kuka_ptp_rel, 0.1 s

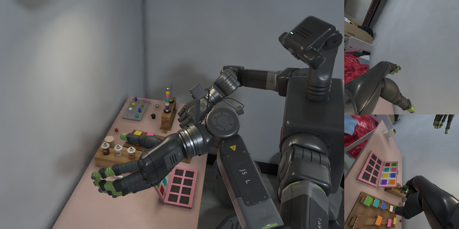R joints 78 28 -64 131 45 -75 7, 432 28 152, 53 3 -85, 20 97 15, 24, tips 15 19 124, 15 73 126, 6 43 75, -10 40 66, -21 39 59. L joints 14 94 32 133 40 -97 150, 445 468 416, 96 8 -25, 8 -100 1, 96, tips 15 12 123, 21 -106 124, 4 -106 125, -13 -107 122, -28 -104 102. Torso joints 183. Base. Camera 204 805 824, 27 -75 -60, -93 -36 3

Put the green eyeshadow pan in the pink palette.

R: PTP_REL {A1 0.13, A2 -0.25, A3 -1.61, A4 0.11, A5 -1.10, A6 -0.36, A7 -1.58}
R: GRIP(23.8)
